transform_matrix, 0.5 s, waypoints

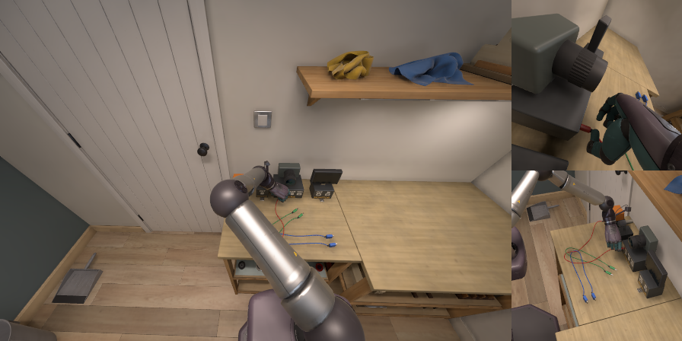R 612 41 53, 14 -1 -99, -13 -99 0, 8, tips 18 30 106, 18 63 108, 6 44 74, -10 40 66, -21 39 58. Base. Camera 26 158 801, 73 2 -69, 3 -100 0
matrix: 0.982 -0.128 0.141 0.612 -0.127 -0.992 -0.014 0.041 0.141 -0.004 -0.990 0.053; gripper: 0.008; thumb: 0.018 0.030 0.106; index: 0.018 0.063 0.108; middle: 0.006 0.044 0.074; ring: -0.010 0.040 0.066; little: -0.021 0.039 0.058
base: 0.000 0.000 0.000

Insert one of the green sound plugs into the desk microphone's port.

matrix: 0.835 -0.530 0.147 0.568 -0.531 -0.847 -0.034 -0.010 0.142 -0.050 -0.989 0.067; gripper: 0.007; thumb: 0.018 0.031 0.106; index: 0.018 0.062 0.107; middle: 0.006 0.044 0.075; little: -0.021 0.039 0.059
